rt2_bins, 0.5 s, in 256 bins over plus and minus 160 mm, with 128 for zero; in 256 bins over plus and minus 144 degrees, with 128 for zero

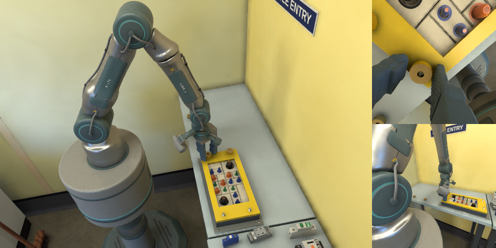R 382 -167 61, 0 0 -100, -99 -16 0, 38. Base. Camera 40 -889 973, 27 69 -67, 89 -45 -11

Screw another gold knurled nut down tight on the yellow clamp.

0 133 125 127 128 128 146 254 128 128 128
